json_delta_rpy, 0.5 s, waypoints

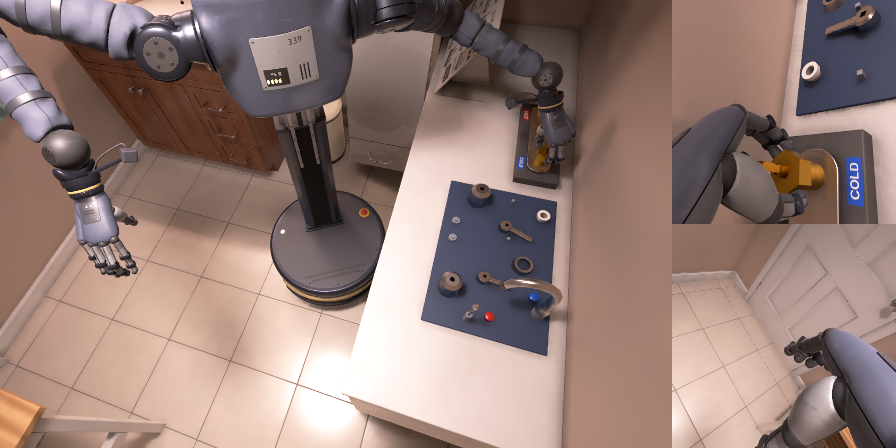R 351 -409 323, 0 0 -100, 100 0 0, 96, tips 15 -12 123, 21 106 124, 4 106 125, -13 107 122, -28 104 102. L 211 677 93, -1 17 -99, -100 -5 0, 41, tips 16 -17 124, 23 -73 126, 6 -73 125, -10 -42 56, -22 -42 51. Base. Camera 800 -1 1011, -49 3 -87, 21 97 -8

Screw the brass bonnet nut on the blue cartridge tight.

{"right": {"position": {"x": -0.1, "y": 0.0, "z": 0.1}, "thumb": {"thumb_x": 0.0, "thumb_y": 0.1, "thumb_z": 0.0}}, "left": {"position": {"x": 0.0, "y": 0.0, "z": -0.1}, "rotation": {"roll": 0.0, "pitch": -0.1, "yaw": 0.1}, "grip": 0.63, "thumb": {"thumb_x": 0.0, "thumb_y": 8.1, "thumb_z": 0.0}, "index": {"index_x": 0.0, "index_y": -11.0, "index_z": 0.0}, "middle": {"middle_x": 0.0, "middle_y": -11.0, "middle_z": 0.0}, "ring": {"ring_x": 0.0, "ring_y": 1.1, "ring_z": 8.6}, "little": {"little_x": -0.1, "little_y": 2.5, "little_z": 4.2}}}
